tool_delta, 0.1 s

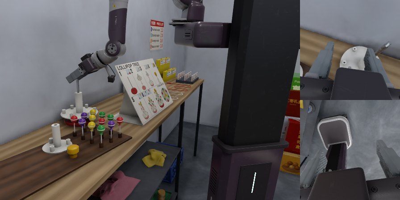R 502 78 1238, 0 100 0, 98 0 22, 94. L -308 176 908, -80 56 20, 24 -1 97, 58. Base. Camera 401, 1 28 96, 100 -3 0

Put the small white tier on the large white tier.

R500500500500500500500 L499496502501499500500 B500500500
